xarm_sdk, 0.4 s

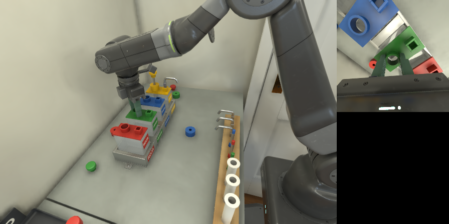R 646 -70 132, 0 0 -100, -81 59 0, 31. Base. Camera 342 376 516, 29 -74 -61, -95 -32 -7
arm.set_servo_cartesian([645.7, -70.3, 131.9, 179.9, -0.1, -126.1])
arm.set_gripper_position(236)
base.move(0.0, 0.0, 0.0)

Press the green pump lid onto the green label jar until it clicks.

arm.set_servo_cartesian([644.7, -70.5, 119.2, 179.9, -0.1, -126.1])
arm.set_gripper_position(119)
base.move(0.0, 0.1, 0.0)
